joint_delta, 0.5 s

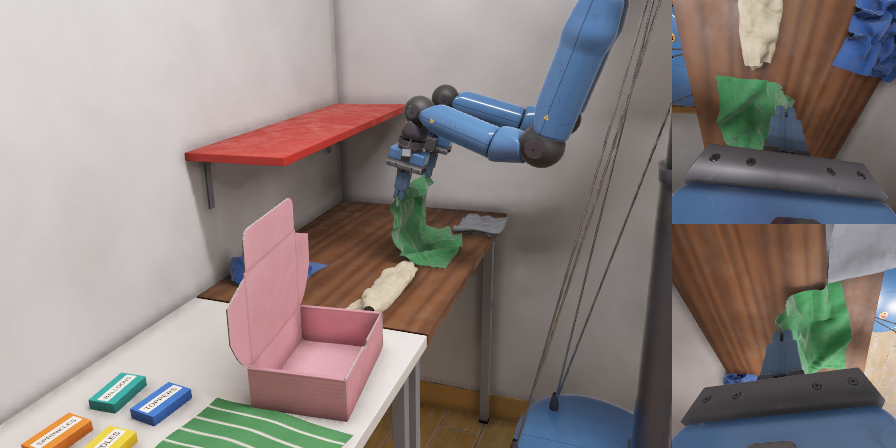R joints -12 11 97 -3 -94 -78, 542 -129 200, 24 0 -97, -97 0 -24, 2. L joints -14 11 97 -3 -94 -77, 541 114 200, 25 0 -97, 97 0 25, 2. Torso joints 841. Base. Camera -3 1627 642, 41 -86 -31, -91 -42 -5

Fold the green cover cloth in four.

R512528420503552491500 L501526427500546502498 B500500500
